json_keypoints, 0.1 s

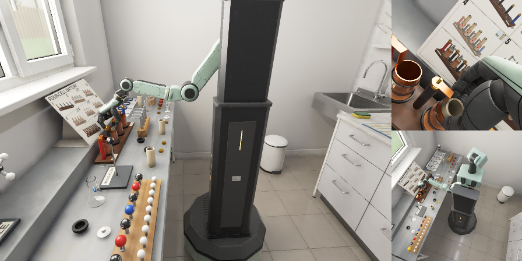R 61 694 127, 0 -1 -100, -17 99 -1, 32, tips 20 28 149, 31 79 150, 8 81 150, -13 52 67. Base. Camera -1045 278 627, 90 -6 -44, -6 -100 1
{"arm": {"points": [61.3, 695.2, 247.2, 65.4, 668.7, 127.4, 56.5, 720.2, 127.1], "thumb": [19.7, 28.3, 148.7], "index": [31.0, 78.7, 150.2], "middle": [8.0, 80.6, 150.0], "ring": [-13.5, 51.8, 67.0]}, "base": [0.0, 0.0, 0.000]}

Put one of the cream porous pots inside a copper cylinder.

{"arm": {"points": [61.5, 695.4, 248.0, 65.4, 668.3, 128.2, 56.4, 720.8, 127.8], "thumb": [19.6, 28.0, 148.7], "index": [30.7, 79.6, 150.4], "middle": [7.9, 81.6, 150.0], "ring": [-13.4, 51.8, 66.9]}, "base": [0.2, 0.0, 0.001]}
